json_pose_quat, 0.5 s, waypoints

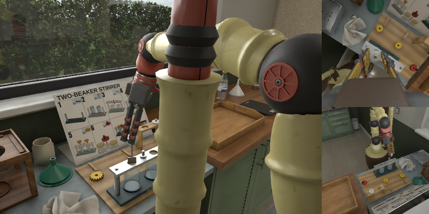R 470 168 237, 9 22 -97, 89 -45 -2, 36. Base. Camera -194 260 601, 89 -25 -38, -25 -97 4
{"arm": {"position": [0.470, 0.168, 0.237], "rotation": [0.070, -0.847, -0.518, -0.098], "gripper": 0.036}, "base": [0.000, 0.000, 0.000]}

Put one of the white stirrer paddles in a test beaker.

{"arm": {"position": [0.470, 0.168, 0.215], "gripper": 0.026}}
